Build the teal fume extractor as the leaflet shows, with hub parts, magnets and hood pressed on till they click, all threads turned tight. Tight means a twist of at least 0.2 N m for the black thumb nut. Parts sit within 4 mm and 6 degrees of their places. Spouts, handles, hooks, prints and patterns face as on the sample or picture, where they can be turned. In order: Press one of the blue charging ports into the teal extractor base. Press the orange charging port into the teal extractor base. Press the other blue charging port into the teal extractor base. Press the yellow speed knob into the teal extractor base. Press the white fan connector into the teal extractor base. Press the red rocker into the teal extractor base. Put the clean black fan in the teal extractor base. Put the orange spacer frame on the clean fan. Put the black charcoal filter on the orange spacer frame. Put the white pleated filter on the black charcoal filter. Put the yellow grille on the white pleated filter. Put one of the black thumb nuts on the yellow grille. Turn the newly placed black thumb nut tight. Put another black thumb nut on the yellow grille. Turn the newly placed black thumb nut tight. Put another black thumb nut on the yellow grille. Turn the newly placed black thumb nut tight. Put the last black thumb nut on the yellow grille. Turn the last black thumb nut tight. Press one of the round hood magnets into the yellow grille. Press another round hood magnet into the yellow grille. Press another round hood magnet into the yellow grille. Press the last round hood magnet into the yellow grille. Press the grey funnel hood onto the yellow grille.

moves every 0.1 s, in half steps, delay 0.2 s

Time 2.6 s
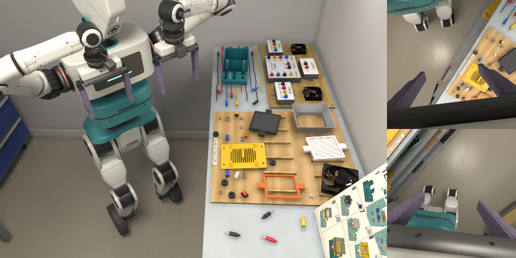C545 R423675449500600500418500443128e354620419 L479671471500600500582500557128e518623535

B545500500
B533500500
B519500500
B507500502
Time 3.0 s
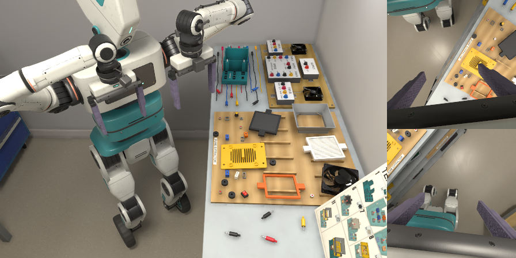C545 R435675430500600500418500443128e368620399 L492671453500600500582500557128e532623515

B503500512
B507500526
L504500501 B514500541
R505502496 B520501554
